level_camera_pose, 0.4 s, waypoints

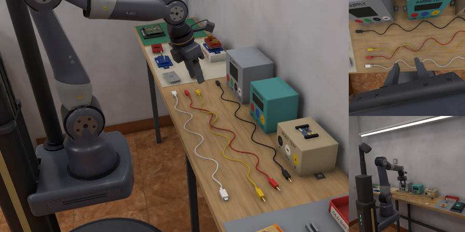R 26 507 1079, 25 96 12, 42 0 -91, 40. Base. Camera 674, -4 51 86, 100 8 0
R506627520525596512542500409040 B500500500

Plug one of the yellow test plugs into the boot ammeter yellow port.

R508636536522594525576500435036
